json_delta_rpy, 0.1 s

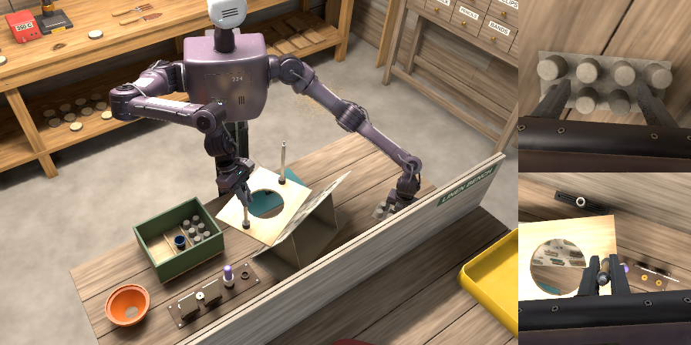R 580 25 1188, 26 32 -91, 77 -63 0, 12. L 366 660 763, -14 11 -98, 61 79 0, 84. Base. Camera 1443 -26 2231, -68 7 -73, 11 99 -1

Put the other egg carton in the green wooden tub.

{"right": {"grip": 0.00}, "left": {"position": {"x": -0.1, "y": 0.2, "z": -6.2}}}
